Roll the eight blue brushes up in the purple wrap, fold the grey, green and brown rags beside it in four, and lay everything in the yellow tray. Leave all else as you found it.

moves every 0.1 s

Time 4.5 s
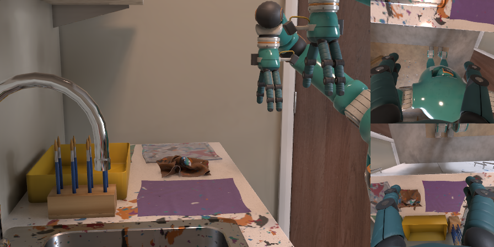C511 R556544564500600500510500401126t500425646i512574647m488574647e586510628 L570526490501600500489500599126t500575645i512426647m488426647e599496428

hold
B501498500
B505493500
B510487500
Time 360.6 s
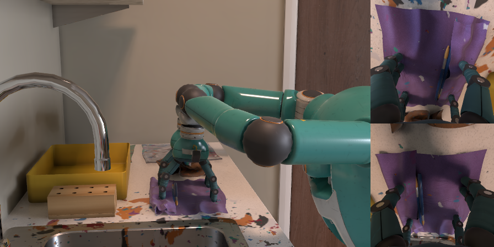C511 R498598557494600499599506511112t500434645i512563647m488564647e520550629 L501599528493600499401493489116t500566647i512434647m488432648e539550463

R502502500t500517503i500488502m500490503 L502502500500500501500t500502498i500500499m500500499
R502502501500500500500i500490501m500491502 L503502501t500498499i500503499m500502499
R502503501t500509501i500492501m500492501 L503502501t500497499i500503499m500503499
R502503500t500506499i500494500m500492500 L502501500500500501500t500496500i500504500m500504500
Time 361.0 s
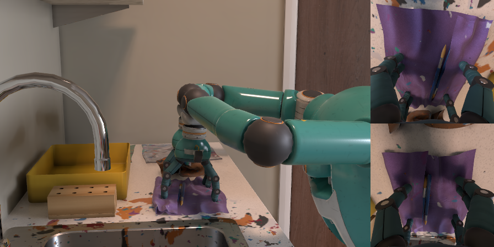C511 R499598558494600499599506511089t500449648i512553648m488558648e520550629 L502599528493600499401493489110t500564646i512437646m488435646e539550463

R502502500t500505499i500495500m500492500 L502501500t500497500i500505500m500505500
R503501500500500502500t500506499i500493500m500492500 L502501500500500502500t500498500i500505500m500505500
R503500501499500506500i500494499m500493499 L503500500500500505500t500498500m500505500
R503499501499500510500t500503499 L503498500499500508500i500505500m500506500
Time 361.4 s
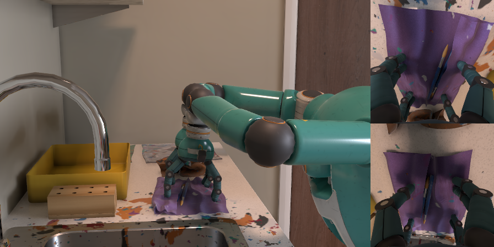C511 R500597558489599498599511511075t500455647i512546647m488550647e520549630 L504598528488599499401488489103t500560646i512441646m488440646e539550461

R503499500499500510500t500500499 L504498500499500509500t500498500
R503500500499500509500t500500499i500498500m500497500 L504499500499500509500t500497500i500506501m500506501
R503502500499500507500t500498500i500501500m500499500 L503500500499500507500t500497500m500505501
R503503501500500504500t500496500i500503500m500501500 L502501500500500504500t500497500i500506501m500506501
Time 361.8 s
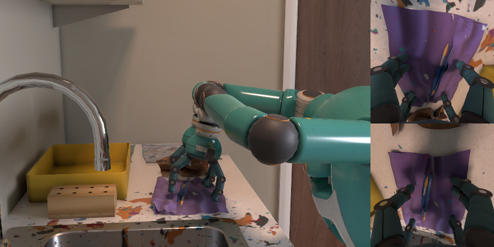C511 R502596558478597497597523510073t500455646i512544647m488547647e521548633 L505597528478598497403478490095t500557646i512446647m488445646e540548460

R502504501500500502500t500494500i500505500m500502500 L502502500500500503500t500497500m500505500
R502504500t500498500i500503500m500501500 L502503500t500493500i500505500m500505500
R503504500i500504499 L502503500t500497500i500505500m500505500
R503504501t500503500i500501500m500499500 L502503500500500500500t500494500i500505500m500505500
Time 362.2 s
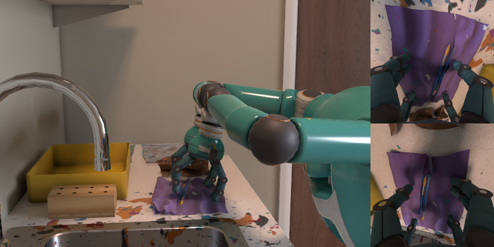C511 R503596558477597497597523511075t500452646i512544646m488545646e521548633 L507597529477597497403477490084t500552646i512451646m488451646e541548459

R503503501501500499500t500504499i500497500m500497500 L502503500500500499500t500498500i500505500m500505500
R503503501t500508499i500494500m500495500 L502502500500500499500t500494499i500506500m500505500
R502503500500500499500t500500499i500499500m500499500 L502502500500500499500t500499500i500503500m500502500
R502503500500500499500t500504500i500495500m500495500 L502502500500500499500t500495500i500505500m500505500
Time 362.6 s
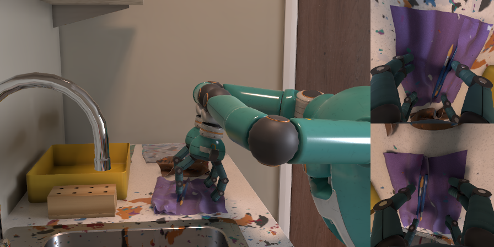C511 R504597558479598497597521511066t500456645i512539646m488541646e521548633 L508598529479598498403479490075t500548645i512456646m488456646e541548459

R502503500500500498500t500502500i500500501m500499500 L501502500500500498500t500497500i500504500
R502503500500500497500t500505500i500498500m500497500 L501502500500500497500t500493500i500505501m500505501
R502503500501500496500 L502502501501500496500t500499500i500502500m500502500
R502503500501500495500t500503500i500498500m500497500 L502503501501500496500t500495500i500506500m500506500
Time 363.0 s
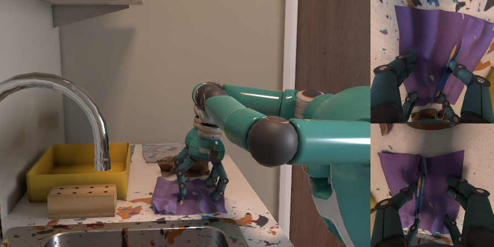C511 R505597558484599498598516511058t500461645i512536646m488537646e521549633 L509598529484599498402484490065t500543646i512461646m488461646e540549459

R502503500501500495500t500507500i500494500m500494500 L502503500500500495500t500495500
R502502500500500494500t500505501i500497501m500496501 L502502500500500494500i500505500m500505500
R501502500500500493500t500501500i500500501m500499500 L501502500501500494500t500495500i500504500m500504500
R501503500501500494500t500506499i500495500m500495500 L501502500501500493500t500495500i500504500m500504500
